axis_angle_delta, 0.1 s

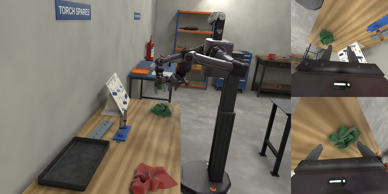R 456 -169 141, -16 47 -87, -65 61 45, 110. L 353 323 317, 30 -43 -85, 82 57 0, 46. Base. Camera 364 1921 775, 10 -94 -32, -99 -13 7

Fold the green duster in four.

right position: 0.7 4.3 -0.6; rotation: -0.32 -0.31 0.90 11.5
left position: 0.0 0.0 0.0; rotation: -0.55 0.82 -0.18 0.1
base: 0.0 0.0 0.0
